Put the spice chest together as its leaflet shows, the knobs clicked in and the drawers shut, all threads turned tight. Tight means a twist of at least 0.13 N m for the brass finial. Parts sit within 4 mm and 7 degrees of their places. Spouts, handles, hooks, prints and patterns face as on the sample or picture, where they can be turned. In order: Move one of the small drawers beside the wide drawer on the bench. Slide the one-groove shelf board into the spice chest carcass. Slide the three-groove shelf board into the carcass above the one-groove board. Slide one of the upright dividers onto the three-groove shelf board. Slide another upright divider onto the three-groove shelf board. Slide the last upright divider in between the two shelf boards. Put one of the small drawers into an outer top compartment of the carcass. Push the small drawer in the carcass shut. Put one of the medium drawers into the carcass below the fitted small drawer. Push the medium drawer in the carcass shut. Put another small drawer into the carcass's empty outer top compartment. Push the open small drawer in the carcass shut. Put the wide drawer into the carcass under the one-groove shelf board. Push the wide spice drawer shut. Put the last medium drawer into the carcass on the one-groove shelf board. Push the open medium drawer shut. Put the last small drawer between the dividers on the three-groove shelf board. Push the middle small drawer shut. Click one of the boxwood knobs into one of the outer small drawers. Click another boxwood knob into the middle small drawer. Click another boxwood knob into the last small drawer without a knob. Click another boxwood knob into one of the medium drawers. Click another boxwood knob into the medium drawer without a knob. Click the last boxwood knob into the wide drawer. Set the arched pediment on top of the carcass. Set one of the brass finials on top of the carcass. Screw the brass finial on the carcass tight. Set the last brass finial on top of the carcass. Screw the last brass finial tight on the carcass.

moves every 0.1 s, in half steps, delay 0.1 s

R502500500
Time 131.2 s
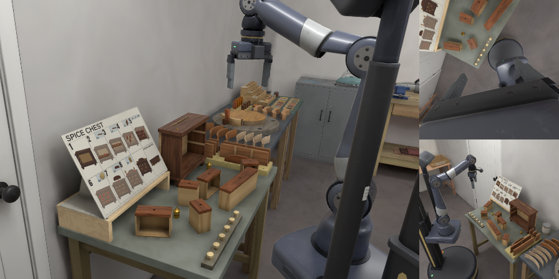C521 R533551500500600501590500544110e599520456

R502494500
R502484500e500484500
R502470500e500466500
R502456500e500458500
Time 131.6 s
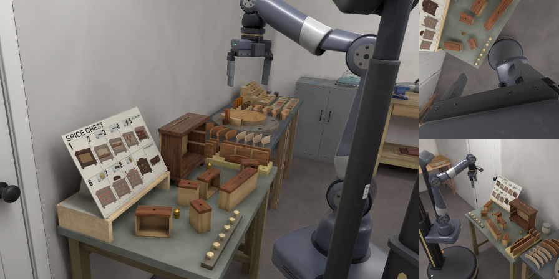C521 R533549500500600501590500544110e599519456

R502446500e496458502
R502448500e496458502
R502456500e500458500
R502460500e500458500
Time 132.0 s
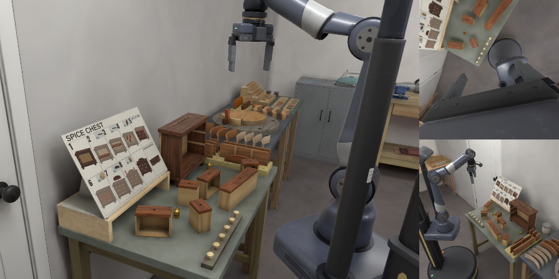C521 R533537500500600501590500544110e599510456

R502460502e500460500
R502460502e500460500
R502462500e500460500
R502458500e500458500
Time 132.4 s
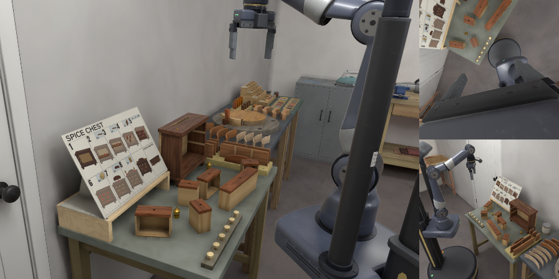C521 R533530500500600501590500544110e599501456

R502464500e502458498
R502476500e504462498
hold
R502498500
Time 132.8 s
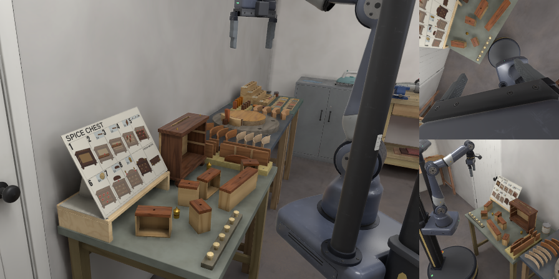C521 R533522500500600501590500544110e599492456

hold
hold
hold
B500499501
B503495507
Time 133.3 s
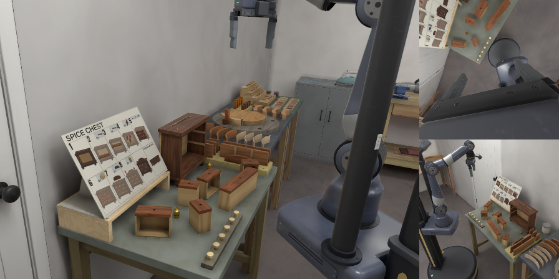C521 R533522500500600501590500544110e599492456

B507487516
B512477528
B517468539
B521462548
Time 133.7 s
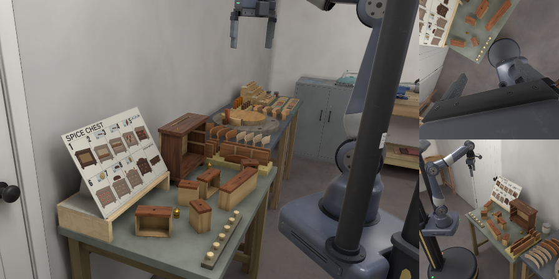C521 R533522501500600501588500548110e602492460

B525456556
B528450563
B531446569
B533444572
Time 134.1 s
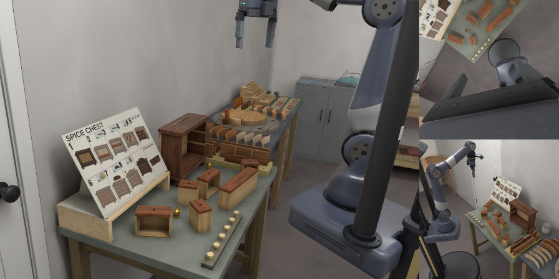C521 R536522505500600501578500562110e610492476

B534443573
B535441576
B532444572
B531447569
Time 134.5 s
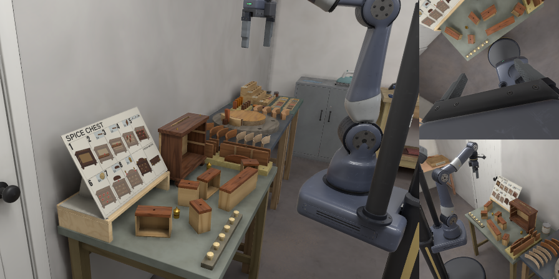C521 R538522512499600500563500578110e617492500

B529449566
B526454558
B522460550
B518468541
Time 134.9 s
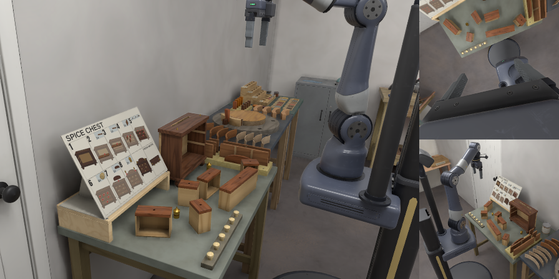C521 R538522518499600500546500589110e618492522

B513475532
B508484520
B504493509
hold
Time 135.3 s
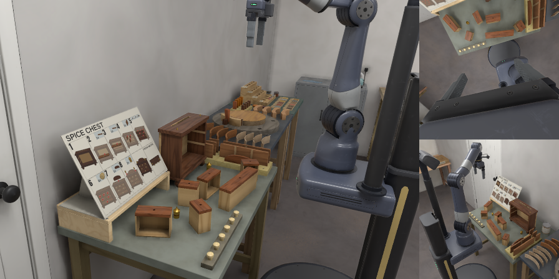C521 R538522521499600500537500593110e617492533

hold
hold
hold
R504520514500498500500
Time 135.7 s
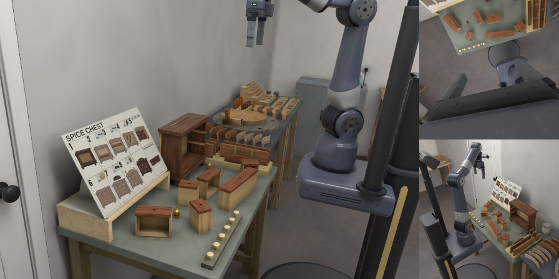C521 R537522521499600500536500593110e617492533

R509542528500494500494
R511566542500490500500
R514582552500488500491
R516594557500488500500
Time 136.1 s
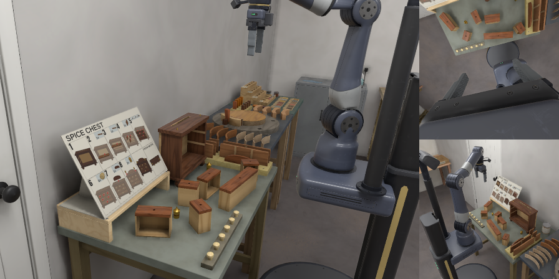C521 R539531526500600500532500595104e621491534

R516600561500488502495
R516602563500488502500
R516598563500488502495
R516602563500488500500
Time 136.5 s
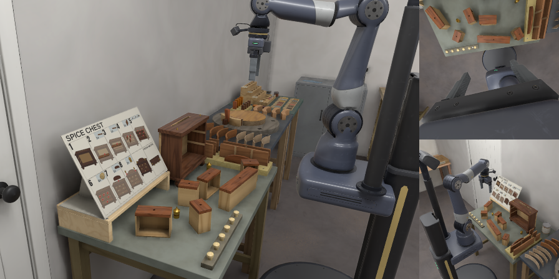C521 R542553539499600500524501597094e627491534

R516602563502488500495
R516602563502488500500
R516600561500490500495
R516602561500490500500
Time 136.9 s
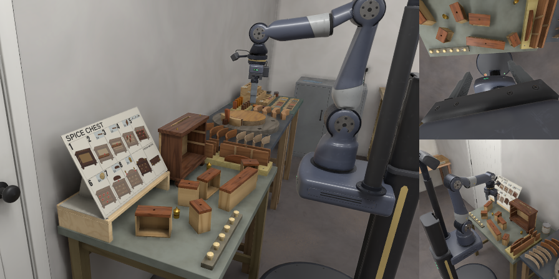C521 R545575553499600500514500599084e624491534

R514600562502488500496
R516600561502488498500
R516598561500488498495
R516600561500488500500
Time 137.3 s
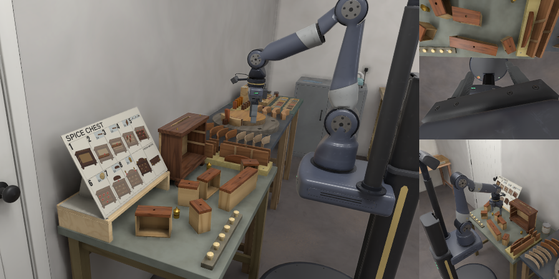C521 R549598566500600500506500600075e613492539

R516602561500488500495
R514600564500488500500
R514600562502488502497
R512590550502488502500
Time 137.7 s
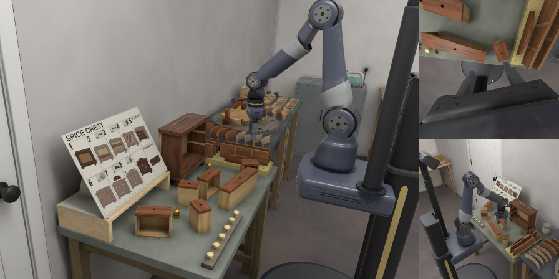C521 R552621580501600499496501600065e597497551

R509578538502492502500
R503556522502496502500
R502536508
R502518500
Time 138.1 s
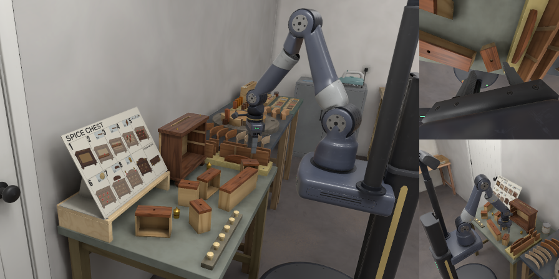C521 R554638588499600500490500600062e586505563

R500508500
R500502500
R500502500
hold
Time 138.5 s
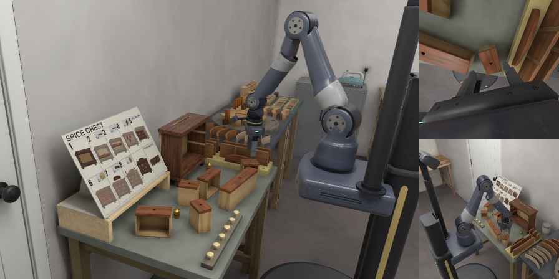C521 R554641588499600500490500599062e584506565

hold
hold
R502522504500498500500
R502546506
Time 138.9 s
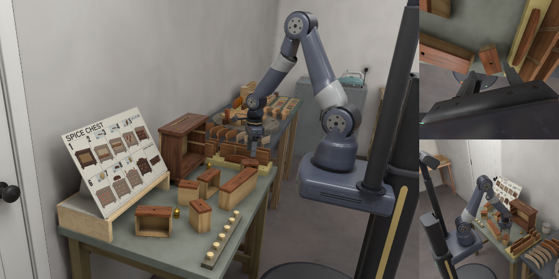C521 R554641589499600500490500599062e584506565

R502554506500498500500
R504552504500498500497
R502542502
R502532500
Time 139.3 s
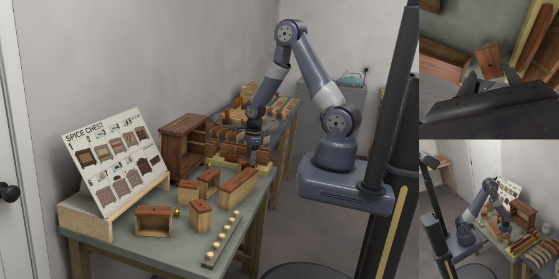C521 R554652590500600500488500599061e577513571

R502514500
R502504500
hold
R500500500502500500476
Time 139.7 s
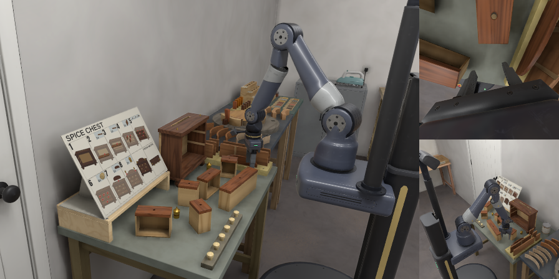C521 R554656590500600500488500599059e574517574

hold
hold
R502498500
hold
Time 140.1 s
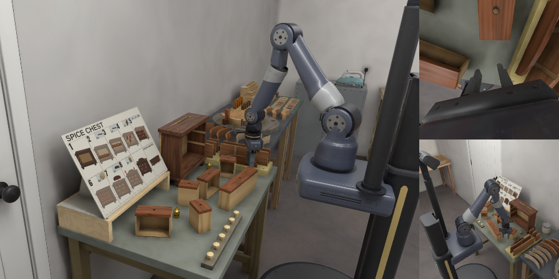C521 R554656590500600501488499599035e574517574

hold
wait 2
R482478501498508498507
R462456503498516498517
R436442512498524498500
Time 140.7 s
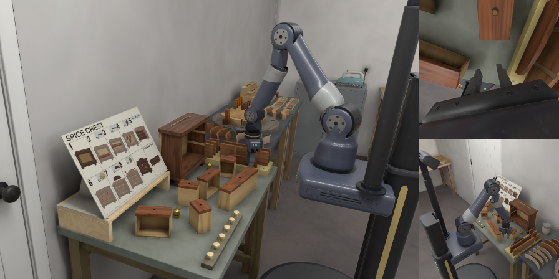C521 R553654590500600500491500600039e574516572

R415436521500528500515
R409438525500528502500
R421454523500522502500
R452488514502514502500
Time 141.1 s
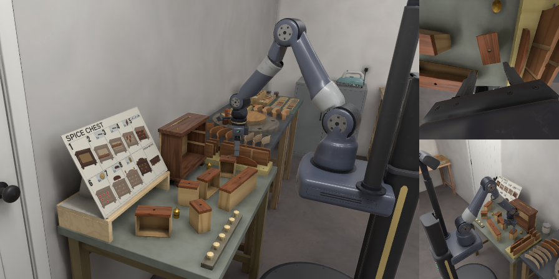C521 R536641594500600500510500600063e575512567

R484518505
R500522500
R502512500
R502504500
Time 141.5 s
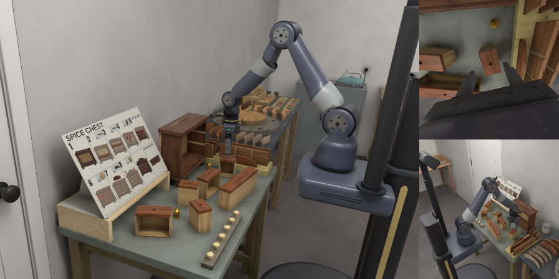C521 R530642595500600500516500599063e572515568

hold
R502502500
R502500500
hold
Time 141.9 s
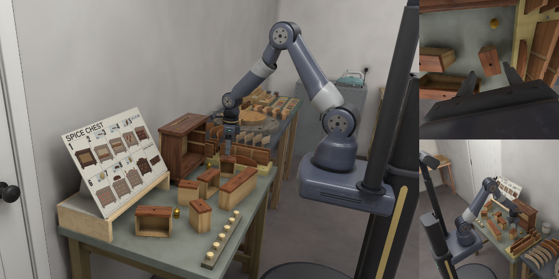C521 R530643595500600501516500599063e571515568

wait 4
R504498500
hold
hold
hold
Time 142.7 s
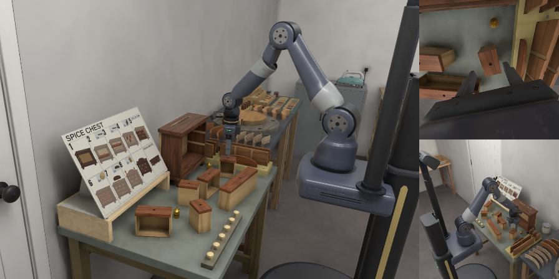C521 R530643595500600501516500599063e572515568

R502518502500502500500
R504538504498504500497
R504548504498504500500
R504544502
R502536500
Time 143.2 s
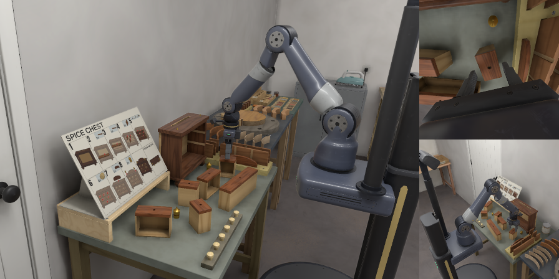C521 R530650596500600499518501598060e568520571

R502526500
R502512500
hold
hold
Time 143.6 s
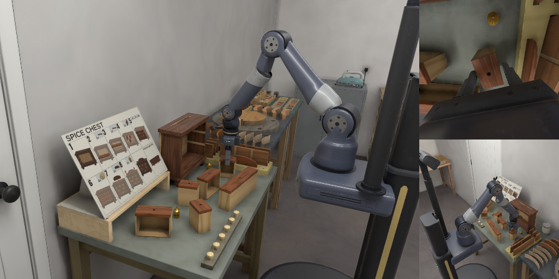C521 R531656596500600500518500598060e566523573

R500498500502500500475
hold
hold
R502500500
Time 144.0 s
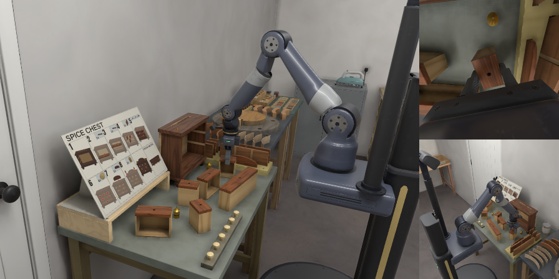C521 R530656596500600500518500598048e565523572

hold
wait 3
R502476494
R501456482500502500500
R502458446
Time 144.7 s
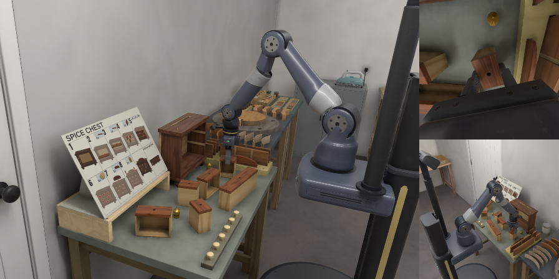C521 R530654596500600500518500598046e566522572

R505474412
R504488402
R503500412
R502516444
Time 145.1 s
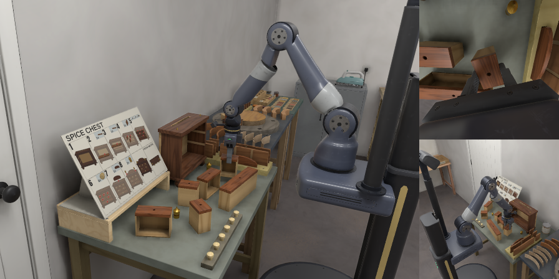C521 R531648580500600501519499598046e568515561

R501524478
R502518496
R502508500
R502504502
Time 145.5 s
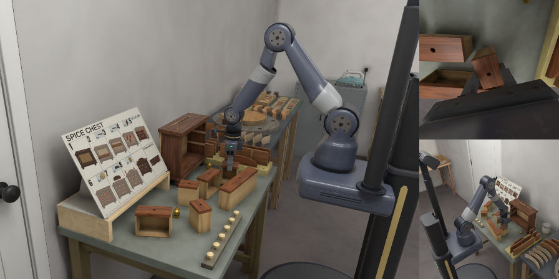C521 R531652572500600500519500598046e565517558

hold
hold
hold
R502508500500498500500
R502516500
